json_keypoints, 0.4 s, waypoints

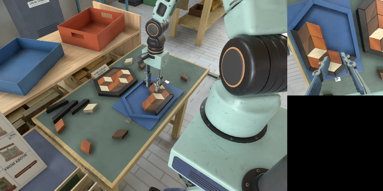R 387 -194 760, 1 1 -100, 100 1 1, 39. Base. Camera 28 350 1343, 43 -56 -71, -79 -61 0
{"arm": {"points": [385.8, -195.6, 879.9, 357.5, -194.6, 759.6, 416.8, -194.1, 760.3]}, "base": [0.0, 0.0, 0.000]}

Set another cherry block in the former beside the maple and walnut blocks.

{"arm": {"points": [396.6, -203.8, 891.5, 363.3, -203.3, 771.1, 432.6, -201.8, 771.9]}}
